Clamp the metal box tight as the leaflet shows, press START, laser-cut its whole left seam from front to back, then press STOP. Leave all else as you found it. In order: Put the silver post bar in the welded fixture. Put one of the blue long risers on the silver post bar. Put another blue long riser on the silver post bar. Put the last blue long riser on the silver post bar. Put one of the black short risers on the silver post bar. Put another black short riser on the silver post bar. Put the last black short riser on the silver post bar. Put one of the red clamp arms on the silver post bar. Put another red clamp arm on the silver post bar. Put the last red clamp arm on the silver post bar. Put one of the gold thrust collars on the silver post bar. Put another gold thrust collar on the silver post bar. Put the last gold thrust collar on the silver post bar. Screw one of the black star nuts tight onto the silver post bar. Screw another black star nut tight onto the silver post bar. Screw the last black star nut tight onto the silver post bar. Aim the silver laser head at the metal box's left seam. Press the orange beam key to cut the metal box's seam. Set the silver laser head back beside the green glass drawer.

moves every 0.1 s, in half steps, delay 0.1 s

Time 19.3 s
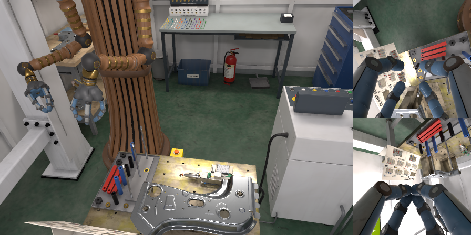C538 R306703537550557435574433497006t500486678i511498679m501511678r489499678e336654664 L379690491475595479476515596049t500535679i535500679m500466679r465500679e449656589

L515498468502484504500e540486455
L514502476505484504500e544484451
L516508482507482501500e549482452
L523516487508482499500e552478454
L532522492510482500500e555476459
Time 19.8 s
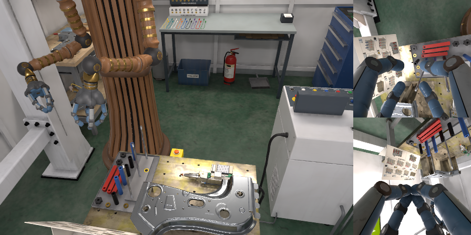C538 R306703537550557435574433497006t500486678i511498679m501511678r489499678e336654664 L383691484478595479459511591049t500535679i535500679m500466679r465500679e462651577

L540526498511482499500e556476465
L546530503511482496500e555476469
L551532507512482494500e555476472
L557534509512482494500e553476475
L558536510512482494500e552476480
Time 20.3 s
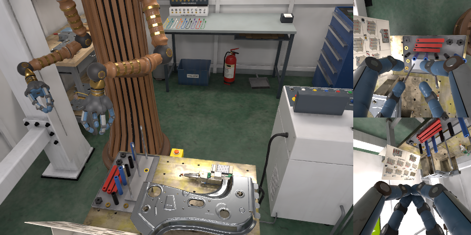C538 R306703537550557435574433497006t500486678i511498679m501511678r489499678e336654664 L395700484485598485444504583049t500535679i535500679m500466679r465500679e477645570

L558536513511482493500e548476484
Rr505501498 L559534516512484492500e544478486
L558532518511484493500e540478488
L556530519511484493500e537480491
L552526518511486493500e533482493
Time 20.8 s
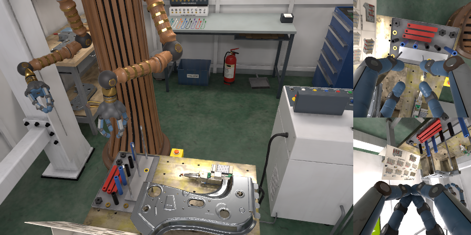C538 R306703537550557435574433497006t500486678i511498679m501511678r489499679e336654664 L411710488493599493431501572049t500535679i535500679m500466679r465500679e489640569

L548522517508488493500e528484494
L540520517507490495500e524486496
L534516515507492495500e519488495
L527512514505492497500e514490496
L520508511502494497500e511492496
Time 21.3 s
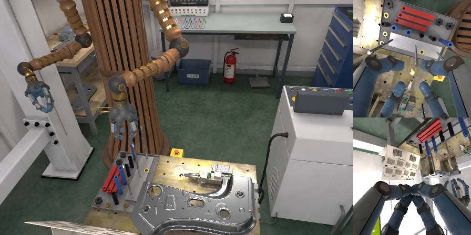C538 R306703537550557435574433497006t500486678i511498679m501511678r489499679e336654664 L423716492499600499424500565049t500535679i535500679m500466679r465500679e496637569

L512504507
L505502504501500498500
hold
L499498502
hold
